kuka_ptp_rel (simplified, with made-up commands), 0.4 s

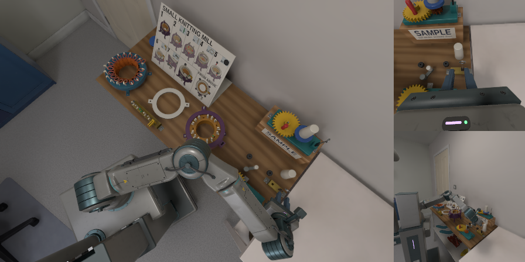R joints 99 67 -68 81 -76 -87 -110, -309 -571 131, 25 -64 -73, -93 -36 0, 24. Torso joints 483. Base. Camera -108 -324 937, 24 -12 -96, -51 -86 -2

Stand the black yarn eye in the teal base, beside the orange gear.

PTP_REL {A1 4.98, A2 4.58, A3 3.09, A4 -9.79, A5 0.17, A6 -1.87, A7 -2.03}
